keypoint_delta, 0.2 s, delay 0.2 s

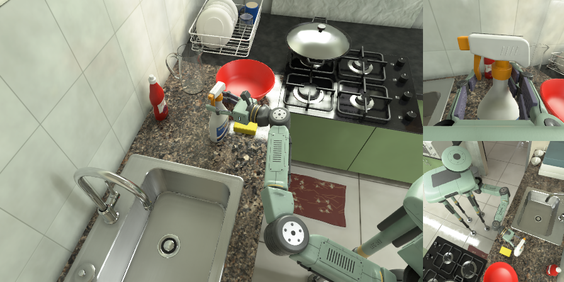R -18 733 721, -85 12 51, 51 -1 86, 58. Camera 1764, -4 80 60, 100 4 0

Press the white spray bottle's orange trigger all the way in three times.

R503501503506498511492500487
